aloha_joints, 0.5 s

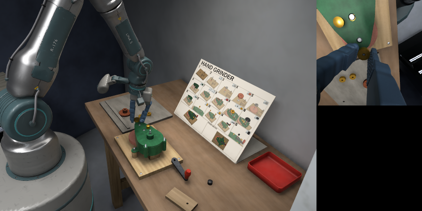R joints 7 29 125 10 31 -52, 446 -27 110, -7 10 -99, -59 80 12, 23. Torso joints 257. Base. Camera -213 -674 759, 66 52 -54, 62 -78 1
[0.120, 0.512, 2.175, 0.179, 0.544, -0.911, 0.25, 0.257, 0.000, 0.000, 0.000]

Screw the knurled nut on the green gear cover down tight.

[0.137, 0.475, 2.261, 0.370, 0.351, 0.107, 0.12, 0.257, 0.000, 0.000, 0.000]
